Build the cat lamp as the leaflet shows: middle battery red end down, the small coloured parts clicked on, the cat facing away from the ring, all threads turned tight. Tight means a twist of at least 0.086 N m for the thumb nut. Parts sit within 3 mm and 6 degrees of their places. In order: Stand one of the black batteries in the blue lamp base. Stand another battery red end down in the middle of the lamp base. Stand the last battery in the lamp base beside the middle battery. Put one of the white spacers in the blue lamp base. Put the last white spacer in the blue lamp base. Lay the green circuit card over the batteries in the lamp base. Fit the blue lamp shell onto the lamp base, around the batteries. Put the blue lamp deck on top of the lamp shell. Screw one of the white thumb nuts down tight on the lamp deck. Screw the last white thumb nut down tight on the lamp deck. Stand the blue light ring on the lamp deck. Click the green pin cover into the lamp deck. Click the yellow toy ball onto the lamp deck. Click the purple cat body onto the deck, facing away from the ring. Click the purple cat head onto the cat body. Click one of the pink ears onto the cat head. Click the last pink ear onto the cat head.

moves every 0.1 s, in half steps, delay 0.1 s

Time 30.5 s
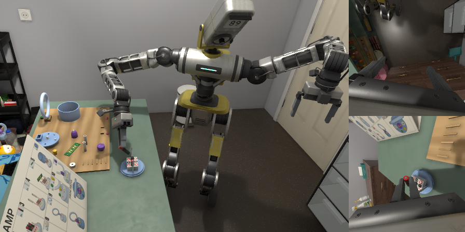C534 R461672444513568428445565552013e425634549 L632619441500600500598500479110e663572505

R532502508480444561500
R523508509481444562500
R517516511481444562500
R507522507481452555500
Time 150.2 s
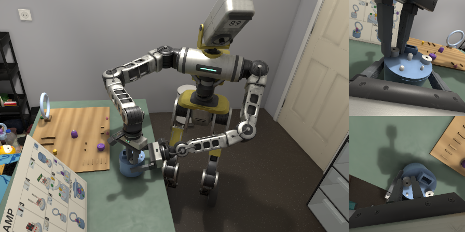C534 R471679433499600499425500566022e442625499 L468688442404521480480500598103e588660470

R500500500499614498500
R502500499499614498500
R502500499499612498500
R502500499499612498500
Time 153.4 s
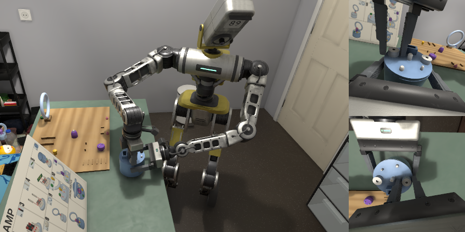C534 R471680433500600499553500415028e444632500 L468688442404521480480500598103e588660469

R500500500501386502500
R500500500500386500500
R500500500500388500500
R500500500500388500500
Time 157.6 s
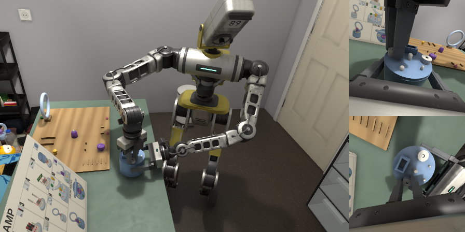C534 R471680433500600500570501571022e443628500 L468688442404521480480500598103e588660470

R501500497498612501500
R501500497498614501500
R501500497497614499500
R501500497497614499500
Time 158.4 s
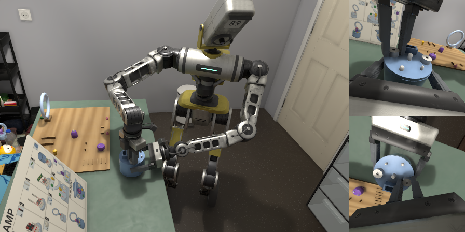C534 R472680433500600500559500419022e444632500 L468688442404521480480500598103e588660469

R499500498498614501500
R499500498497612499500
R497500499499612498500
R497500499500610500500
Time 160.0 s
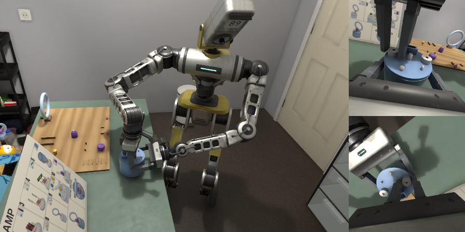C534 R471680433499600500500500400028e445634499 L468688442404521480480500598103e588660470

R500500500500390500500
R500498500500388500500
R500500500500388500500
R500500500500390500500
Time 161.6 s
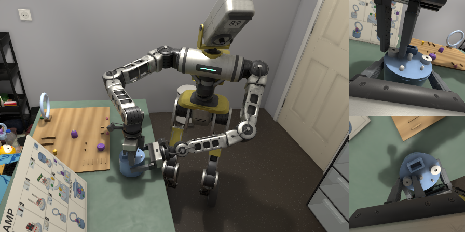C534 R471680433500600500501500600028e442627499 L468688442404521480480500598103e588660470

hold
hold
R500500500500500500490
hold
hold
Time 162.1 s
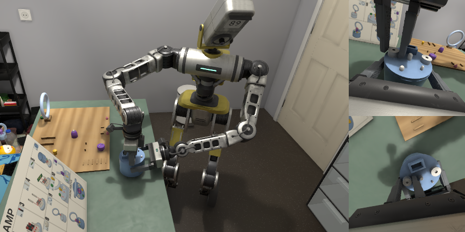C534 R471680433500600500498500600024e442627499 L468688442404521480480500598103e588660469

hold
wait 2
R500500500500550500500
R500500500500600500500
R500500500500614500500
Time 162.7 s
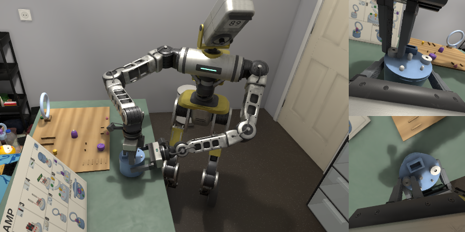C534 R471680433500600500514500599022e442627499 L468688442404521480480500598103e588660469

R499500498500616500500
R499500498500616500500
R499500498497616499500
R499500498497616499500
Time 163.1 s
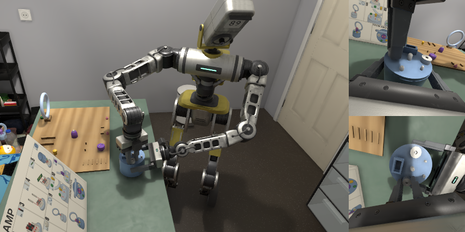C534 R471680433500600500585500553022e443629499 L468688442404521480480500598103e588660469

R499498498500616500500
R499498498500616500500
R499498498498614501500
R499498498498596501500
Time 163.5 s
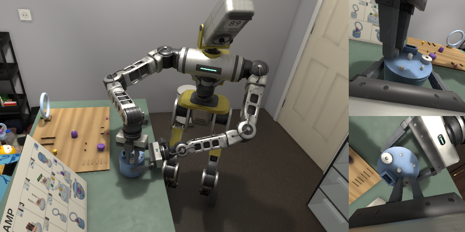C534 R471680433500600500595500468022e443630500 L468688442404521480480500598103e588660469

R499498498497576499500
R499498498497566499500
R499498498500566500500
R499498498500566500500 L500500500
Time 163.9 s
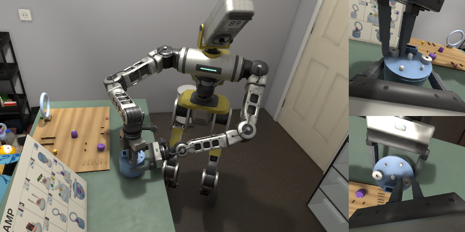C534 R471680433500600499558500418022e444632500 L468688442404521480480500598103e588659469

R500498500499566498500
R503498501499566498500
R502500499500566500500
R500500500500564500500
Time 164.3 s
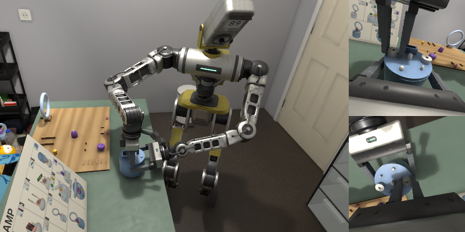C534 R471680433500600499511499401022e444633500 L468688442404521480480500598103e588660469

R500500500500564500500
R500500500500566500500
R500500500497562499500
R500500500497540499500
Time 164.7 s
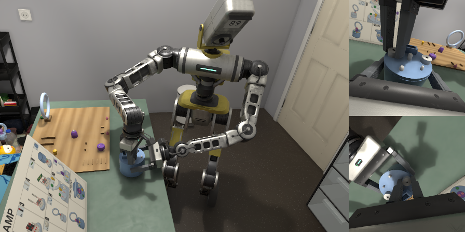C534 R471679433500600500463500407023e445635499 L468688442404521481480500598103e588659469

R500500500500514500500
R500500500
hold
hold
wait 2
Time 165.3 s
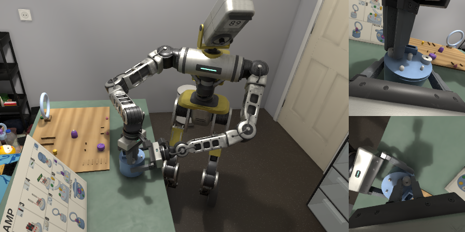C534 R471679433500600499447499415022e445635500 L468688442404521480480500598103e588660469

hold
R500500500500514500500
R500500500500530500500
R500500500500536500500
R500500500500532500500
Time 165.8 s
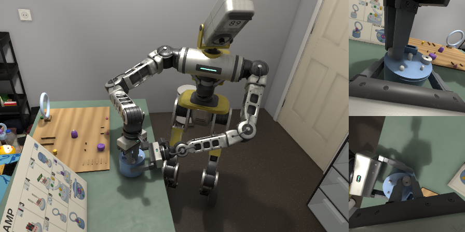C534 R471679433500600499436499424023e445636500 L468688442404521480480500598103e588660469

R500500500500520500500
hold
hold
hold
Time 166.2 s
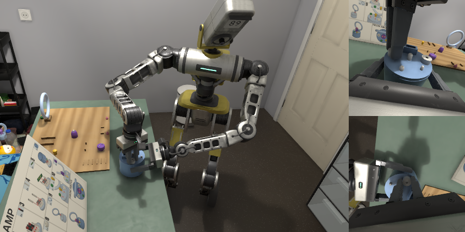C534 R471679433500600499427499432022e446636500 L468688442404521480480500598103e588660469

hold
hold
R500500500500500500510 L500500500500500500510
R500500500500500500507
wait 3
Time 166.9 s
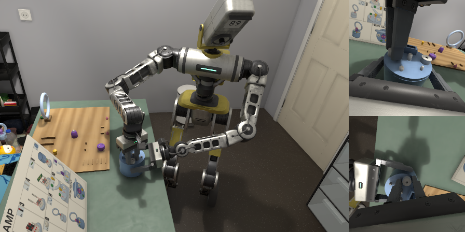C534 R471679433500600499427499432029e446636500 L468688442404521480480500598110e588660469

hold
R500490500
R498480501500498500500
R488464508500490500500
R474454519499476503500
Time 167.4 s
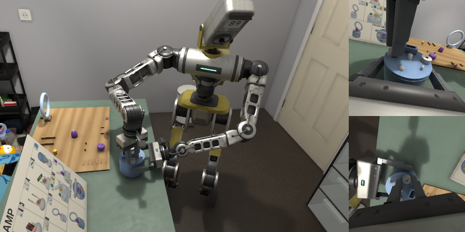C534 R471676433499600499428499431029e445635500 L468688442404521480480500598110e588660469

R445456543500456504500 L500492500
R417466563500436504513 L500478500
R402474573502428506500 L500452500
R399478575503430508500 L503432501
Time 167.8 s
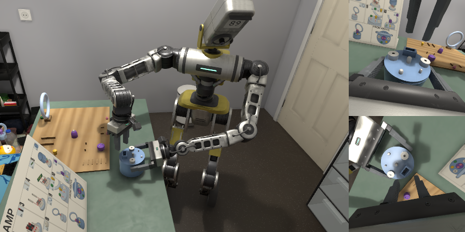C534 R457668444497600498459497409042e436631508 L468684442404521480480500598110e589659469

R398480574504432507500 L523434506
R398482574504434507500 L551448512e561498487
R399482572504436507500 L584462515e588508496
R396482572504438507500 L607474514500500500500e610502500
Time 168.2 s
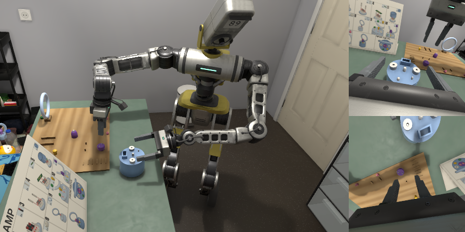C534 R434663460492600498509498400042e426625528 L476671443404521480480500598110e597655464

R395482570505438508500 L619484511e620492505
R395484570505438508500 L621490507498500501500e622482512
R396484572507438507500 L621492503e618470517
R396484572508440509500 L618494502
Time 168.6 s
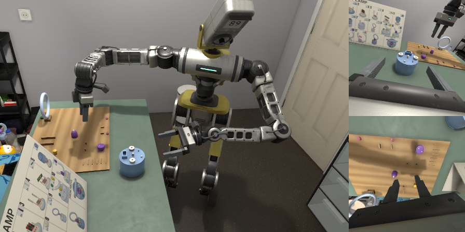C534 R411660476488599497553504415042e422618547 L502667445404521479479501598110e623654466

R395482570508440509500 L608494501
R395482570508440509500 L595496500
R394484571509440511500 L577500500502502499500
R394484571511438510500 L556504502
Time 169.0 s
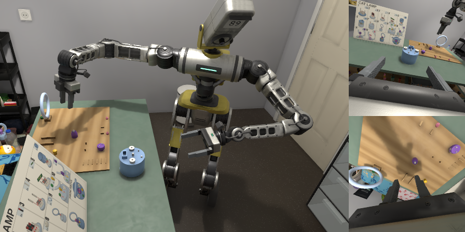C534 R388656492483599496584512448042e422613559 L525666446404521479479501598110e645645471

R394482569511438510500 L532508501
R396482567511440510500 L512512500
R404484562512444511500 L504508500
R418488553511448510500
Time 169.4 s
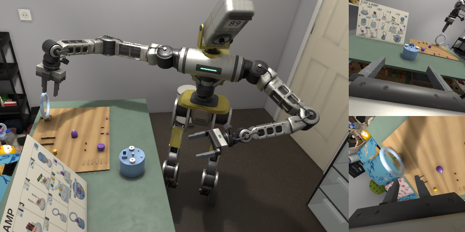C534 R364652507479598495597521491042e423611563 L531668446404521480480500598110e652640474

R438496540508460509500
R457504526507472507500
R479510511505484504500
R494512502
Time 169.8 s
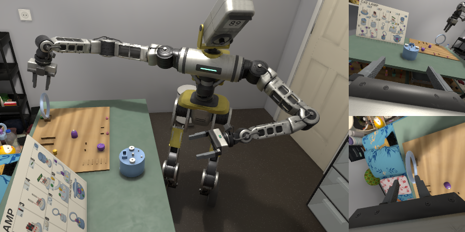C534 R352651515475597495595526519042e422612561 L531668446404521480480500598110e652640474

R500508500
hold
hold
hold
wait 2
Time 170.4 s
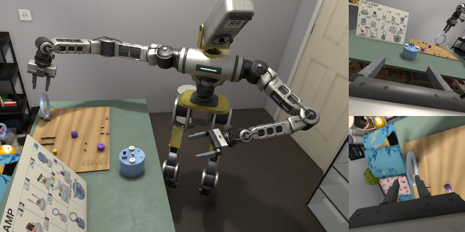C534 R352653515475597495595526520042e422612561 L531668446404521480480500598110e652640474

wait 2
R500510500
R500520500
R500528500
R498532501
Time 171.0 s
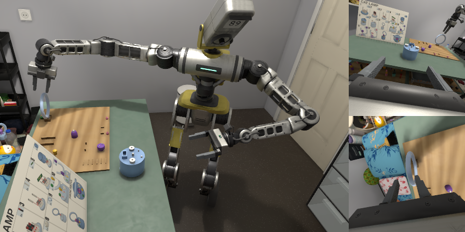C534 R352656515475597495594526520042e423612561 L531668446404521480480500598110e652640474

R498532501
R500532500
R500524500
R500514500
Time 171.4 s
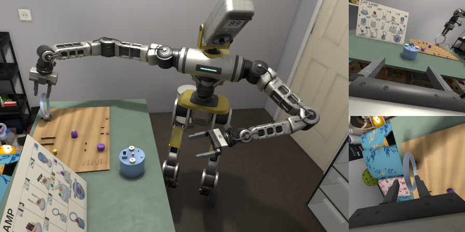C534 R352663515475597495595526520042e423612562 L531668446404521480480500598110e652640474

R500506500
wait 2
R500500500500500500460
R500500500500500500460
R500500500500500500460
hold
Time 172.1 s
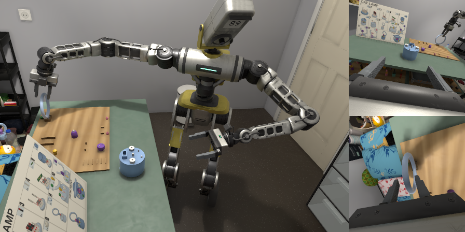C534 R352664515475597495595526520042e423612562 L531668446404521480480500598110e652640474

hold
R500500500500500500485
hold
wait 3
R500490500
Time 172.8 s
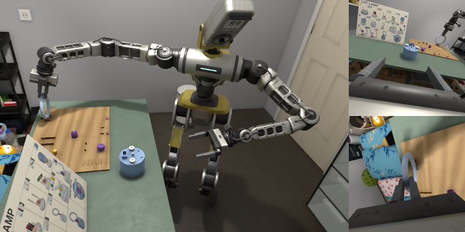C534 R352664515475597495595526520014e423612562 L531668446404521480480500598110e652640474

R502478499
R509460492
R524448482
R555456457
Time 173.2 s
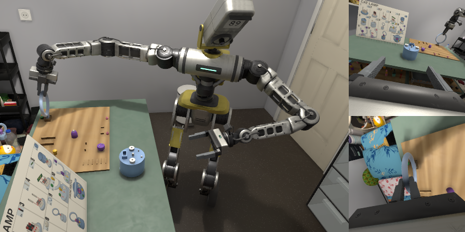C534 R352659514475597495595526520014e423612562 L531668446404521480480500598110e652640474

R586472435
R602484426499500498500
R606486424499502498500
R608486423
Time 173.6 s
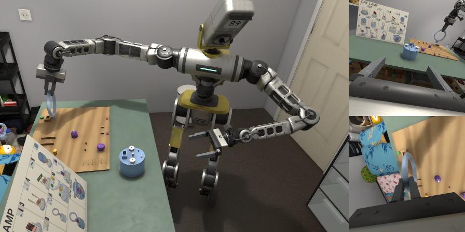C534 R369652502474596495594526520014e423610564 L531668446404521480480500598110e652640474

R608486423
R607486426
R607486426e492520441
R607484426e496516431
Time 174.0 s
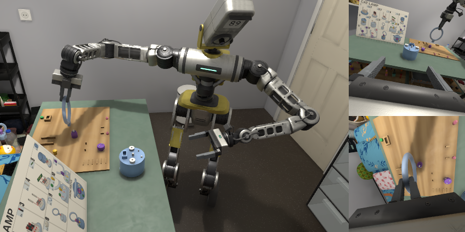C534 R393649486474597495595526519014e422614557 L531668446404521480480500598110e652640474

R607484426
R608484428499502498500
R608482428e512502409
R608480428e518480407
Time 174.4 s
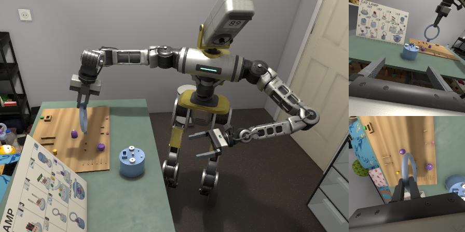C534 R417645469475597494595526518014e422618539 L531668446404521480480500598110e652640474

R608478428e522464409 L500500500
R607480430500500500500e532452413 Le500500500
R606480431e539444417
R597482437500500500500e545440426
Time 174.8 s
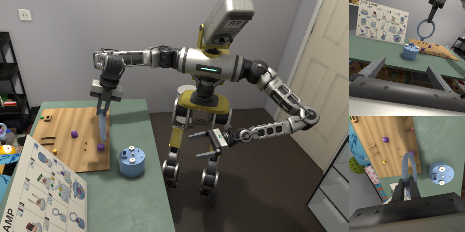C534 R441641454475597495595526518014e428611519 L531668446404521480480500598110e652640474

R584488446e545448437
R562504460e535462458
R540518474e523478476
R518518488e510494489
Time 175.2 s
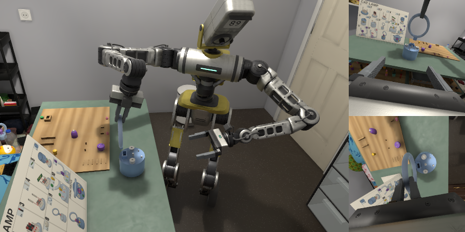C534 R459639442474596495595526518014e437600505 L531668446404521480480500598110e652640474

R505514497
hold
R498504501
hold
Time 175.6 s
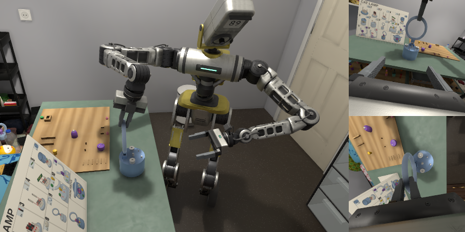C534 R462642440474597495595526518014e439599504 L531668446404521480480500598110e652640474

hold
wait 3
R500504500
R500510500501500502500
R500514500
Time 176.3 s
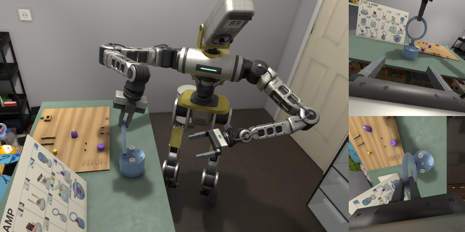C534 R462642440475597495595526518014e438600504 L531668446404521480480500598110e652640474

R502514499
R500508500
hold
hold
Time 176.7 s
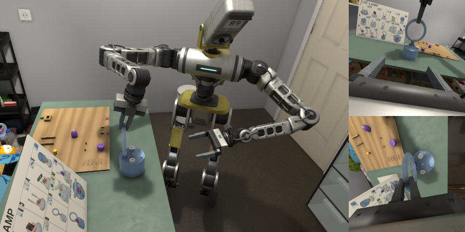C534 R462645440474596495595527518014e438601504 L531668446404521480480500598110e652640474

hold
R500504500
R500508500
R500512500
R500512500
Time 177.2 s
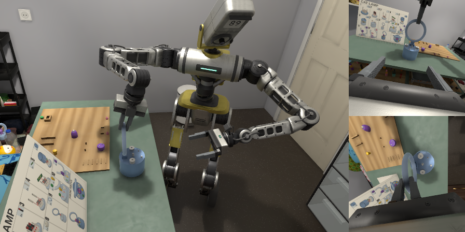C534 R462646440474596495595527518014e438601504 L531668446404521480480500598110e652640474

R500508500
R500504500
hold
R500502500
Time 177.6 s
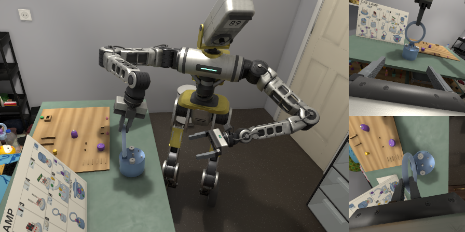C534 R462648440474596495595527518014e438602504 L531668446404521480480500598110e652640474

hold
hold
R500502500500500500528
hold
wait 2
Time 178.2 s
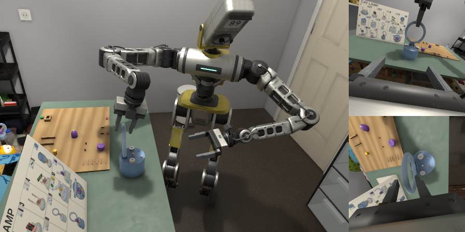C534 R462648440474596495595527518042e438602504 L531668446404521480480500598110e652640474

hold
hold
R500490500
R500478500
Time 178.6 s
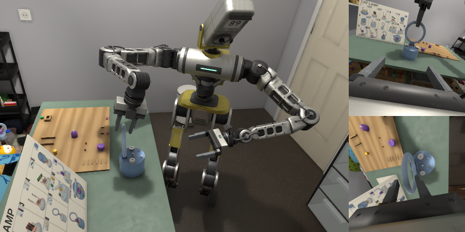C534 R462648440474596495595527518042e438602504 L531668446404521480480500598110e652640474

R500458500500498500500
R493446507503492501500e503464508
R465458530508474505500e484466534
R430480555514458507487e463488560
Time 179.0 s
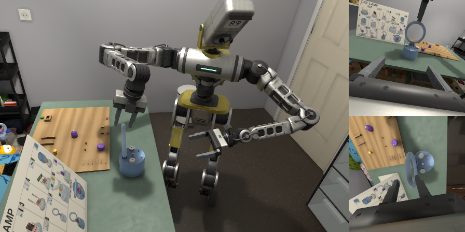C534 R461640441474596495594527521042e439597505 L531668446404521480480500598110e652640474

R410502568517454508500e454506575
R403516570516458506500
R401524571515460505500
R399526572513464506500
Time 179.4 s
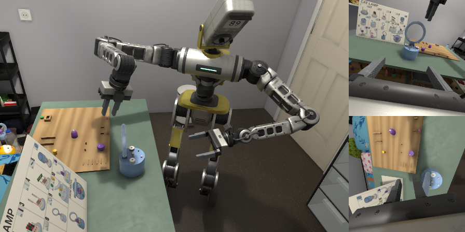C534 R443639454470595497581527552029e429598521 L531668446404521480480500598110e652640474

R400530570513468506500
R400532567513468506500
R401534564513470506500
R399536565512472504500
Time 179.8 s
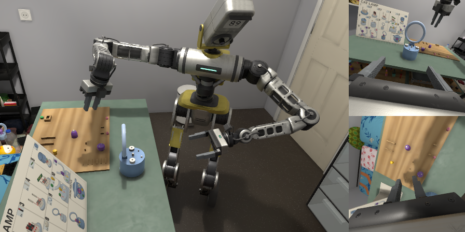C534 R421645470467594497563524574029e423605540 L531668446404521480480500598110e652640474

R399538565512472504500
R400540562512474504500
R402540561512474504500
R402542561510474505500
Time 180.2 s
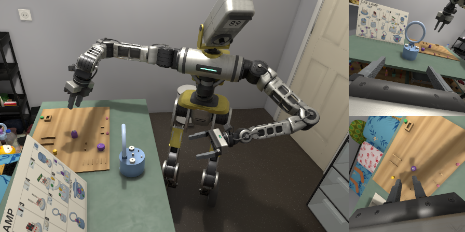C534 R398654484465594499546518587029e422611556 L531668446404521480480500598110e652640474

R402544561509476503500
R400546560511476502500
R401548557509476503500
R403552556509478503500
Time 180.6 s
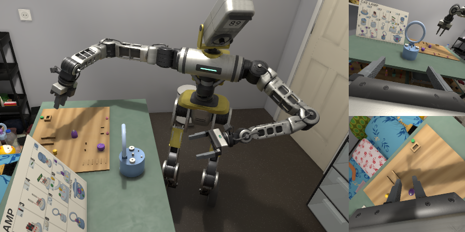C534 R376664497463593500528511595029e423614565 L531668446404521480480500598110e652640474

R407556555509478503500
R409558552509478503500
R418558546509480503500
R431556537507482503500
